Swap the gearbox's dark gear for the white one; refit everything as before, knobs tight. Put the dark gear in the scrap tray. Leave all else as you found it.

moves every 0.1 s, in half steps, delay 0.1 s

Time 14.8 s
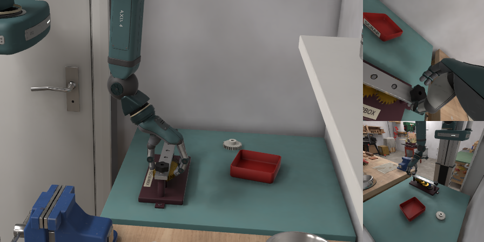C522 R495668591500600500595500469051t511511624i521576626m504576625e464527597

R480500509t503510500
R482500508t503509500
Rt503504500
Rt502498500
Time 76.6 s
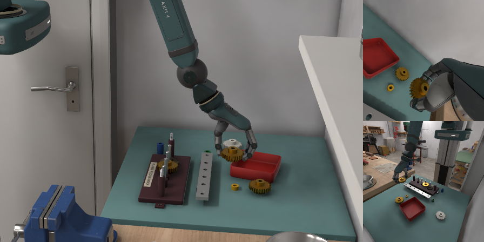C522 R539663599499600500599501483047t515514624i521576625m504577625e469533608

R502606496
R497586499
R497562502
R498530501
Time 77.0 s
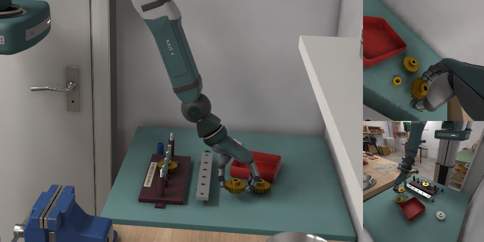C522 R541685598499600500598501483047t515514624i521576625m504577625e471554607

hold
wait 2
R500500500t500513498i500493499m500495499
Rt500504500i500498500m500498500
Rt500499500i500501500m500501500
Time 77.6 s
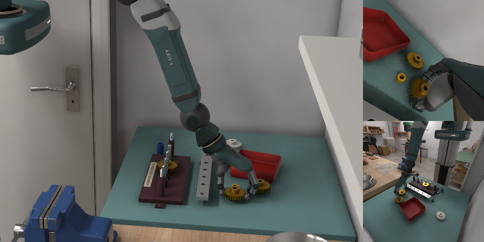C522 R541689598500600500598500483048t515514624i521576625m504577626e471558607

Rt500497500i500503500m500503500
Rt500495500i500505500m500505500
Rt500491500i500510500m500510500
Rt500495500i500508500m500508500
hold
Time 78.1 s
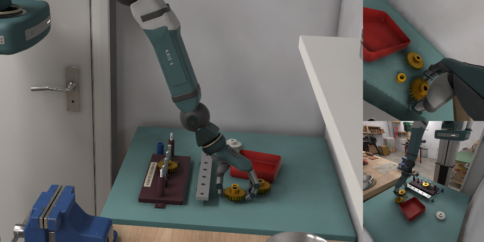C522 R541689598500600500598500483060t515508625i521583625m504583626e471558607

hold
hold
R500492500
R500464500
R497434502
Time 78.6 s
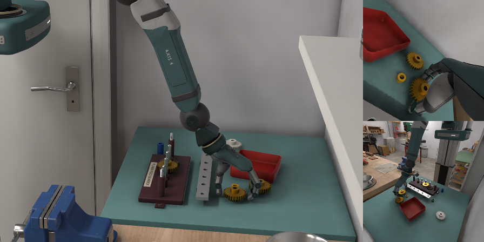C522 R540688598500600500598500483067t515506625i521587625m504588626e471557607

R481418511
R463418524500498500500
R440438539500494500500
R422462552501492502500
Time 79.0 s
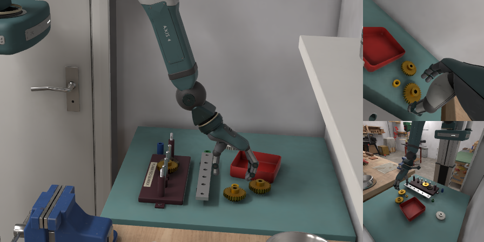C522 R537673601501600500599499483067t515506625i521587625m504588626e471541608

R411484558501492502500
R411494558501490502500
R409500559501488502500
R409504559500488500500
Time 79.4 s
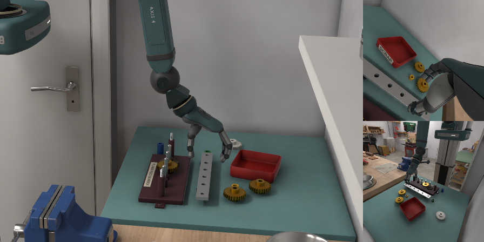C522 R519667612501600500599499489067t515506625i521587625m504588626e469529613

R410512561500488500500
R416522558501488502500
R437534543501490502500
R460538527501492502500
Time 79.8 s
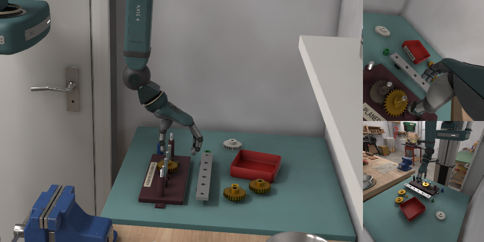C522 R501670624501600500600499498067t515506625i521587625m504588626e469529621

R480526514
R494510506
R501502502500500500500
hold
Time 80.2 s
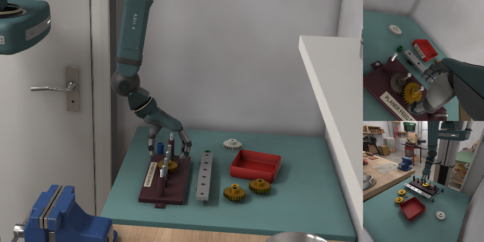C522 R495675627500600500600500501067t515506625i521587625m504588626e470534623

hold
hold
R500518500t500505500i500495500m500495500
R500538500
R500548500t500505500i500495500m500495500
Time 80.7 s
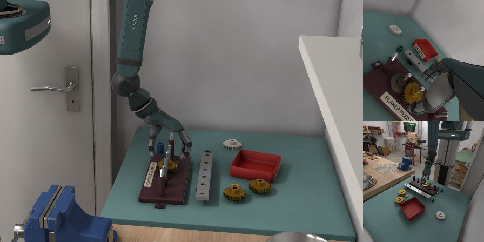C522 R495676627500600500600500501065t515507625i521586625m504586626e471536623

R500542500t500504500i500495500m500495500
R500524500t500504500i500495500m500494500
Rt500504500i500495500m500494500
Rt500504500i500495500m500494500
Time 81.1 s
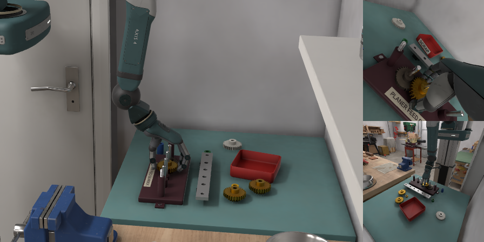C522 R495685627500600500600500501052t515513625i521579625m504579626e472544623

Rt500502500i500498500m500499499
Rt501509499i500496500m500498499
Rt501515498i500492499m500496499
Rt501516498i500491499m500495499
Rt501517497i499489498m501492498
R500500500i499488498
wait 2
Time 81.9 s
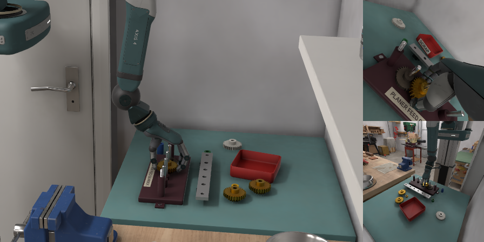C522 R495685628500600500600500501047t516515624i521577625m504577625e472544623

R500496500
R500476500
R500454500
R499440498
R499436498
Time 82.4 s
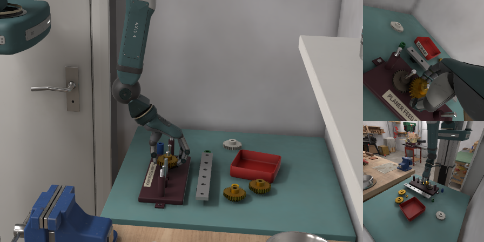C522 R495679628500600500600500501047t516515624i521576625m504577625e472539623

R500436500
R499434503
R502424511500498500500
R506412522500494500500
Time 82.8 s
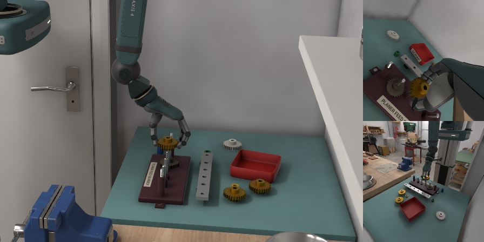C522 R495665628500600500600500502047t516515624i521576625m504577625e468526623

R515416549500488500500
R521432576500480500500
R527458595500476500500
R531478607500476500500
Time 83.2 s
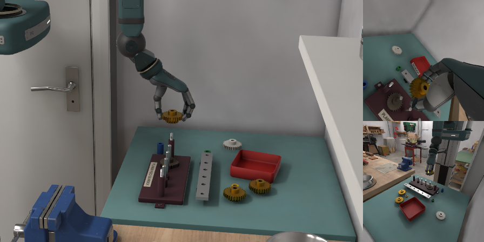C522 R499649639500600500599500512047t516515624i521576625m504577625e461510629

R532502611501476502500
R530522608500478500500
R524548594502482499500
R519572577502486499500t499517498m500493499
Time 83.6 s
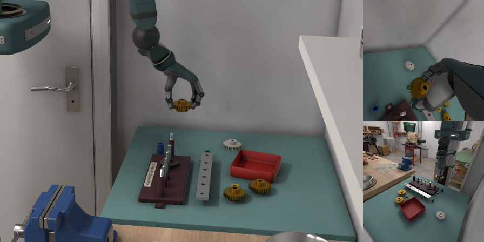C522 R505652661500600500596500529047t516515624i521576625m504577625e459512642

R511594551500490500500
R504606528
R501612509
R499608503
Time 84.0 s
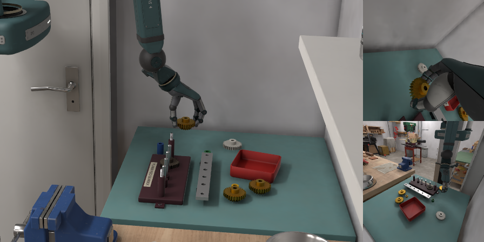C522 R508672671499600500594501535047t514515625i521576625m504577626e464530650

R497586499
R499560498501500497500
R499530498t502517497i500490498
hold
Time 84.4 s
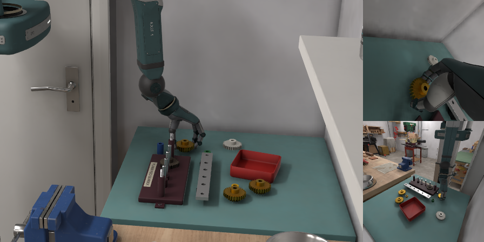C522 R508688671500600500594500535047t514514625i521576625m504577626e467548652

hold
R499500498t501513499i499492499m500495499
Rt500504500i500497500m500498500
Rt499499500i500501500m500501500
Rt500497500i500503500m500503500
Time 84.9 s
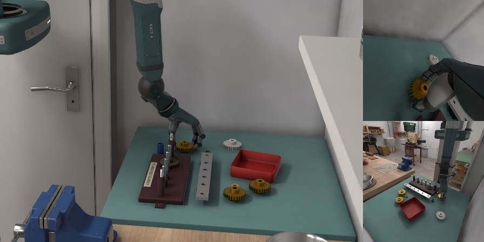C522 R508689671500600500594500535048t515514625i522577626m504577626e467549652

R500500500t500495500i500505500m500505500
Rt500492500i500509500m500510500
Rt500495500m500507500
Rt500498500i499504500
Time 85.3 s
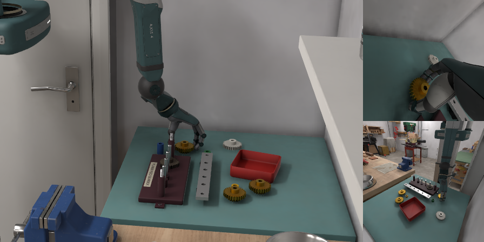C522 R508689671500600500594500535063t515507625i522584626m504585626e467549652

Rt501501500m500500499
hold
R500492500
R500464500
R497436495
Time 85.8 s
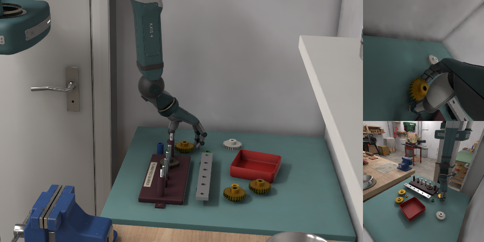C522 R508687671500600500594500535064t515507625i521587626m504586625e467549652

R492424474500504500500
R482430448500510500500
R474452423501516502500
R468478405499518503500
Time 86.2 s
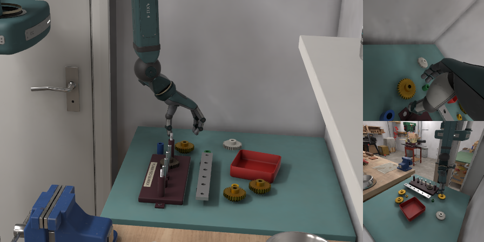C522 R505673664501600500595499530064t515507625i521587626m504586625e466535648

R465498400498520501500
R466508402500522500500
R473520421500518500500
R481526444500512500500
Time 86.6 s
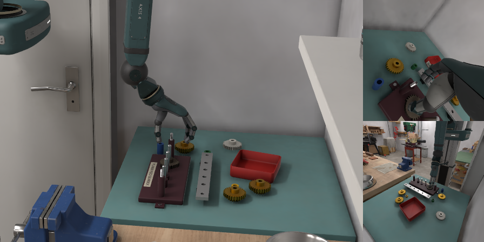C522 R498672644500600500599500515064t515507625i521587626m504586625e468531637

R492520470498506501500
R497508488
hold
hold
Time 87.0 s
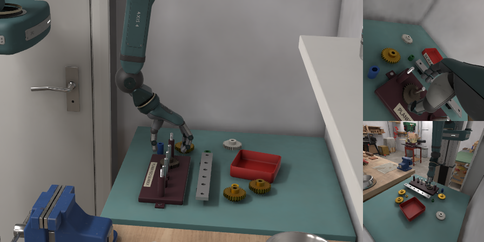C522 R496676639500600500599500512064t515507625i521587626m504586625e470535632

hold
hold
R502516499t500504500i500496500m500495500
R502532499
R500536500t500504500i500496500m500495500
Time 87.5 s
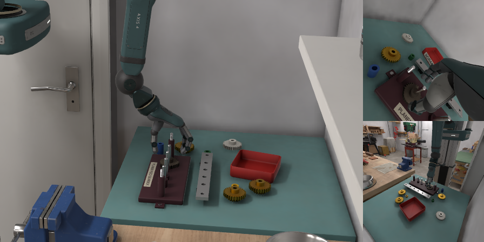C522 R496678638500600500599500512060t515509625i521584626m504584625e470536632

R500530500t500504500i500495500m500495500
R500518500t500504500m500495500
Rt500504500i500495500m500495500
Rt499504500i500495500m500495500
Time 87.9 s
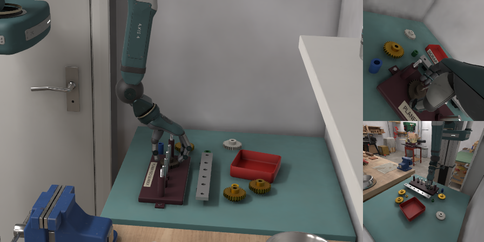C522 R496683638500600500599500512049t516514625i521579626m504577625e471542632

Rt499504500i500494500m500495500
Rt500504500i500494500m500495500
Rt500505500i500494500m500495500
Rt500505500i500494500m500495500
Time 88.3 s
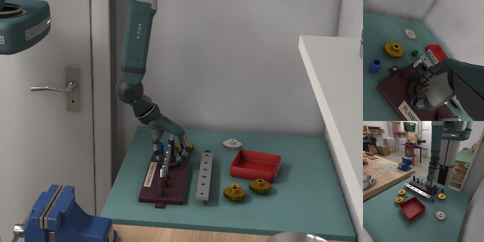C522 R496683638500600500599500512038t515518625i521572626m504571625e471542632

Rt500505500i500494500m500495500
Rt500505500i500494500m500495500
Rt500505500i500494500m500495500
Rt500506500i500494500m500495500
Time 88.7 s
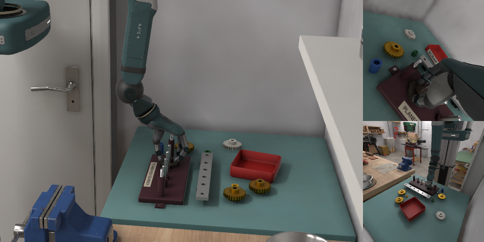C522 R496683638500600500599500512025t515524625i521564626m504565625e471542632

Rt500506500i500494500m500495500
Rt500506499i500499499m500495500
Rt500501499m500495500
Rt500507498i500493498m500499499
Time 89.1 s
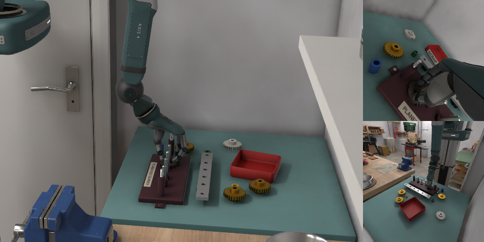C522 R496683638500600500599500512018t515528625i521562626m504560626e471542632

Rt501513497i500488497m500497498
hold
Rt501513497
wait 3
R500496500t502513496m501496498
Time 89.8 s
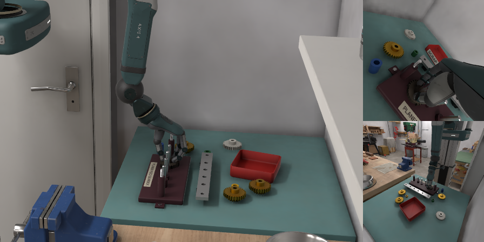C522 R496683638500600500599500512016t515529625i522560626m504560625e471542632

R500478500t502514496i499489496
R500456500
R500442500
R498438501
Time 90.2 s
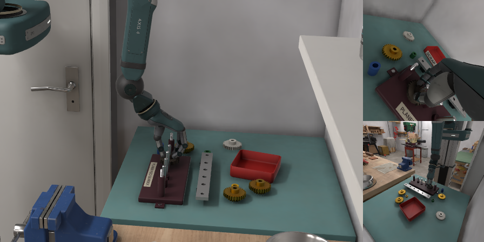C522 R496679638500600500599500512016t515529624i522560626m504560625e471538632

R498438501t503516496i498488496
R500438500t503517495i498487496m500495498
R509424499
R524414498500502500500
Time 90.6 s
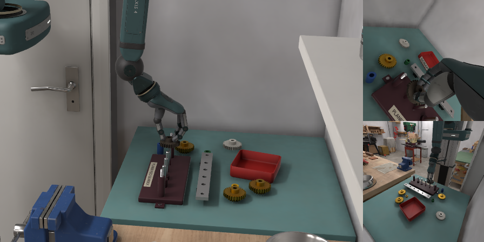C522 R496665639500600500599500512016t515529624i521561626m504559625e467525631

R553418500
R579434501500502500500
R599458500500502500500t502512497i500490497m500498499
R610478499500502500500
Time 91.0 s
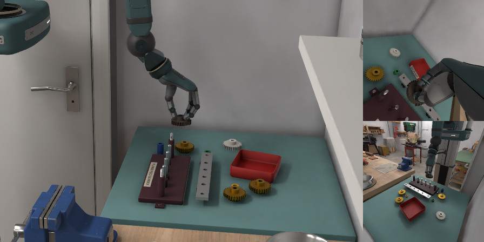C522 R506649638500600500599500511015t516529624i521560626m504559625e460510630

R616492500500502500500
R616498500t501514496i499488496m500497498
R613506500502502499500t502515495i499487495m500496498
R610516499501502497500t502517495i498486495
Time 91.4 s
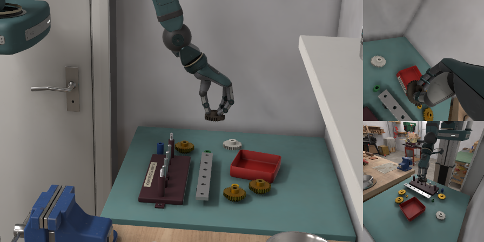C522 R530646639499600500600501509016t516529625i522561626m504559625e463515629

R600540498501502497500
R584564498
R559590498
R534602499
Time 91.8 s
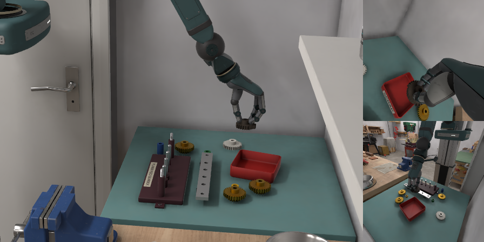C522 R551654639499600500600501508015t516529624i520560626m504559624e469531629

R515594498
R504574500
R497544499
hold
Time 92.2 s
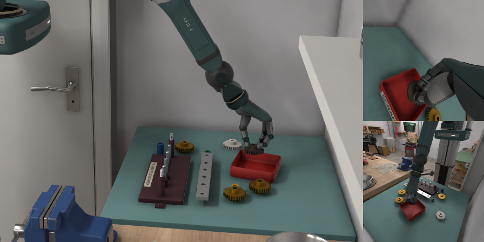C522 R556673638500600500600500508015t516529624i520560626m504559624e472551629

hold
R500500500500500500500
hold
R500500500
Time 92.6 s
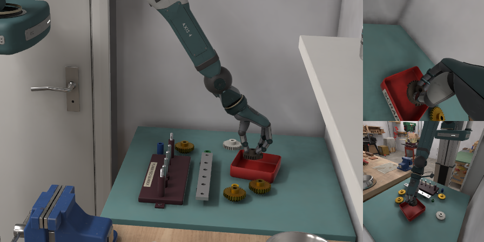C522 R556675638500600500600500508015t516529624i520560626m504559624e473553629

R500504500
R500526500
R500548500
R499554498
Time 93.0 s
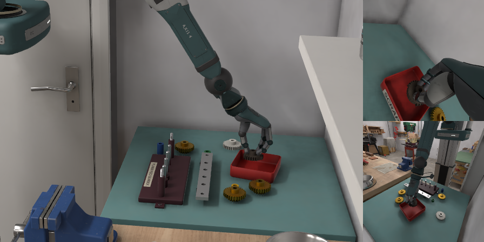C522 R556677639500600500600500508015t516529624i520560626m504559624e473556629

R499544498
R498526501t501517495
hold
hold
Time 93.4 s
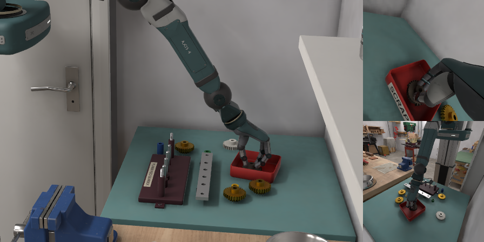C522 R556686638500600500600500508015t515529624i520560626m504559624e472565628

hold
R499500498t501513497i500490497m501498500
Rt500504499i500497499m500499500
R502498499t500499500i500501500m500501500
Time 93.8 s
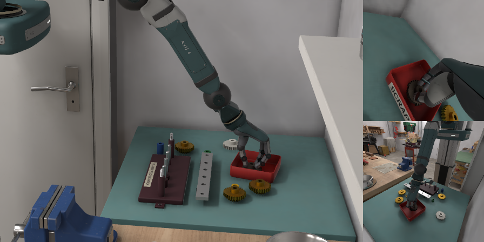C522 R556686639500600500600500508016t515529624i521560626m504559625e472565629

R502494499t500497500i499503500m500503500
R500472500t500495500i499505500m500505500
R498446501t500488500i500515499m500514500
R498418513500498500500t500492500i501512499m500512500
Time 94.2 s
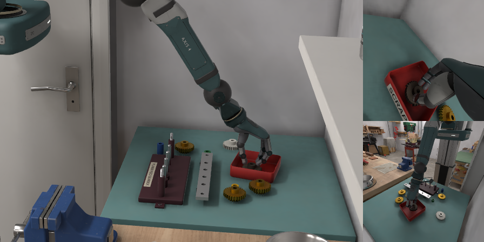C522 R556682639500600500600500508025t515524625i520565626m504564625e472563628

R493406527500496500500t500497500i501507499
R486414556500490500500
R479436584501486502500i500499500
R476464602499482503500
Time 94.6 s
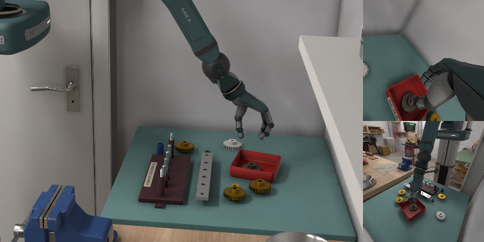C522 R554665647501600500599499513041t515519625i521575625m504574625e472544632

R472486608498480501500
R472506611500480500500
R474524607500482500500
R478552594501484502500
